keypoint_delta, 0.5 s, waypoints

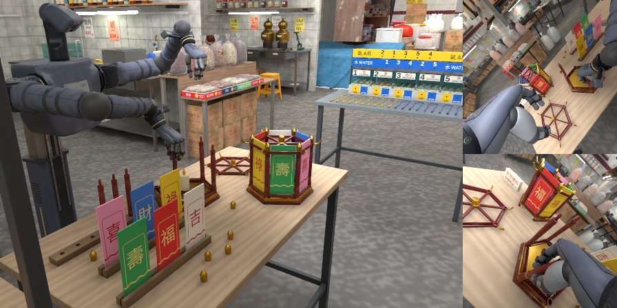R -226 525 1415, -3 100 2, 93 3 -38, 10, tips 15 30 124, 23 54 125, 6 56 125, -10 42 58, -21 41 52. L -163 239 1657, 0 100 0, -62 0 79, 40, tips 15 -19 125, 24 -75 126, 6 -74 125, -10 -40 66, -22 -39 59. Base. Camera 652, 0 34 94, 100 1 0

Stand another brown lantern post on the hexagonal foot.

R499506500496499501504499498t500497500i500502500m500503500r500500500l500501501 L501500500t500500500i500500500m500500500r500500499l500500500 B500500500
